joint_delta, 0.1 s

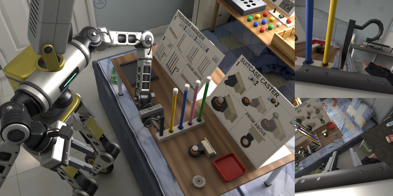R joints 85 70 -29 119 -78 103 23, 376 -278 760, 57 30 -77, 48 -88 1, 38. L joints 52 56 -116 101 -99 -59 -24, 420 150 372, 76 -65 10, -65 -76 0, 15. Torso joints 397. Base. Camera 681 -559 1455, -27 59 -76, 91 42 0

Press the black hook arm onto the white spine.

R500500500500499500500500 L500500500500502502503485 B500500500
